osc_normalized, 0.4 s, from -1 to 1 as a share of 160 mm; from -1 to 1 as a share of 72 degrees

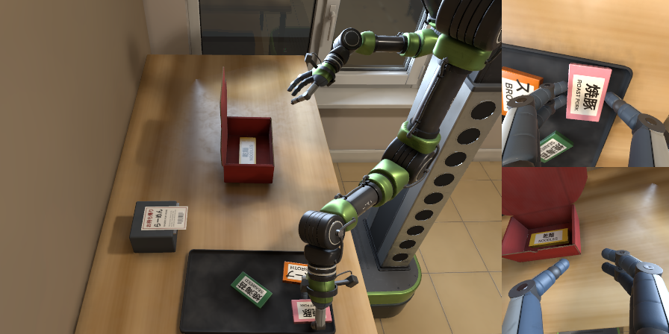R 343 -139 148, 72 2 -70, -6 -99 -9, 47, tips 0 -33 145, 12 32 146, -12 32 147. L 372 539 21, 1 0 -100, -3 100 -1, 53, tips 0 37 145, 12 -33 146, -12 -34 147. Base. Camera 568 948 928, -6 -69 -72, -100 5 3

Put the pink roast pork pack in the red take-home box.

[0.000, 0.000, 0.000, 0.000, 0.000, 0.000, 0.24, 0.000, 0.000, 0.000, 0.000, 0.000, 0.000, 0.000, 0.000, 0.000, -0.002, 0.004, 0.065, 0.000, 0.000, 0.000, 0.43, 0.000, -0.034, -0.006, 0.000, 0.026, -0.005, 0.000, 0.024, -0.005, 0.000, 0.000, 0.000]
